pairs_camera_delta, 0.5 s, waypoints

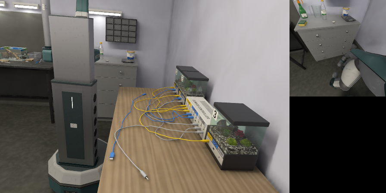R -578 -323 1757, -63 69 36, 52 4 85, 13, tips 17 27 106, 18 66 108, 6 44 74. Base. Camera 491, 8 -93 -35

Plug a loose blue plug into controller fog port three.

position x=+1 y=+0 z=+0 rotation rx=-0.1 ry=+0.1 rz=-0.1 thumb thumb_x=+0 thumb_y=-1 thumb_z=+0 index index_x=+0 index_y=+0 index_z=+0 middle middle_x=+0 middle_y=+0 middle_z=+0 | base forward=+0 left=+0 turn_left=-12.5
